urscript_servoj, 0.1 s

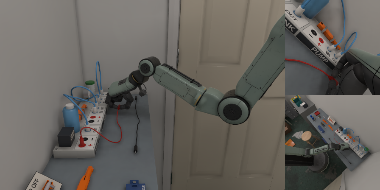R joints -3 16 97 2 -67 -28, 712 42 27, 22 -24 -95, 89 44 9, 0, tips 22 42 128, 24 69 131, 8 54 76, -14 52 67. Torso joints 655. Base. Camera 106 768 467, 51 -77 -37, -84 -55 0
servoj([-0.0558, 0.2872, 1.6848, 0.0355, -1.1758, -0.4947])
rq_move(255)
set_thumb([0.022, 0.042, 0.128])
set_index([0.024, 0.069, 0.131])
set_middle([0.008, 0.054, 0.076])
set_ring([-0.014, 0.052, 0.067])
set_torso([0.655])
set_base([0.000, 0.000, 0.0000])

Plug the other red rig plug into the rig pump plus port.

servoj([-0.1374, 0.2266, 1.7695, -0.0671, -1.0812, -0.4396])
rq_move(254)
set_thumb([0.023, 0.046, 0.127])
set_index([0.025, 0.064, 0.128])
set_base([0.000, 0.000, -0.0003])
